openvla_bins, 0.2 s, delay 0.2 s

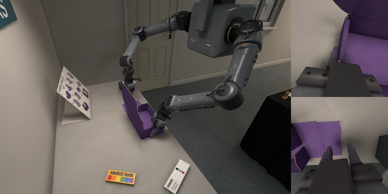R -128 -11 1264, -1 84 54, -51 -47 72, 45. L 37 231 991, -46 84 29, -43 -50 75, 14. Base. Camera 760, 2 -84 -55

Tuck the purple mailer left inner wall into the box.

125 130 135 128 129 128 107 128 123 125 128 128 128 32 128 128 128
